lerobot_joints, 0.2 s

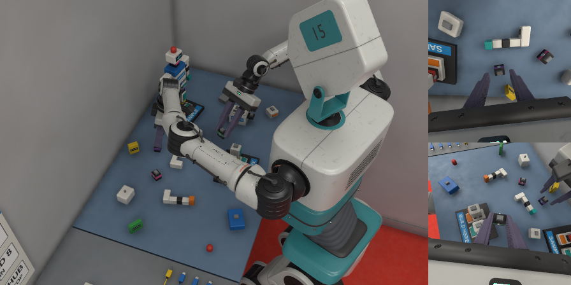R joints 100 42 -111 110 -72 40 -27, 438 -29 149, 6 59 -81, 100 -10 0, 29. L joints 87 3 -107 44 -92 73 -102, 639 95 67, 17 12 -98, -57 82 0, 50. Torso joints 334. Base. Camera -293 857 1389, 43 -50 -75, -75 -66 1
{"right_j1.pos": 99.5, "right_j2.pos": 42.4, "right_j3.pos": -111.4, "right_j4.pos": 110.4, "right_j5.pos": -72.1, "right_j6.pos": 39.9, "right_j7.pos": -27.3, "right_grip.pos": 23, "left_j1.pos": 87.3, "left_j2.pos": 2.9, "left_j3.pos": -107.1, "left_j4.pos": 44.3, "left_j5.pos": -91.5, "left_j6.pos": 73.4, "left_j7.pos": -101.8, "left_grip.pos": 39, "t1.pos": 334.5, "forward.pos": 0.0, "left.pos": 0.0, "turn_left.pos": 0.0}

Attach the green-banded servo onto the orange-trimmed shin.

{"right_j1.pos": 98.5, "right_j2.pos": 40.1, "right_j3.pos": -109.9, "right_j4.pos": 110.2, "right_j5.pos": -67.5, "right_j6.pos": 42.7, "right_j7.pos": -36.4, "right_grip.pos": 15, "left_j1.pos": 87.3, "left_j2.pos": 2.9, "left_j3.pos": -107.1, "left_j4.pos": 44.2, "left_j5.pos": -91.5, "left_j6.pos": 73.4, "left_j7.pos": -101.8, "left_grip.pos": 39, "t1.pos": 334.5, "forward.pos": 0.1, "left.pos": 0.1, "turn_left.pos": 0.0}
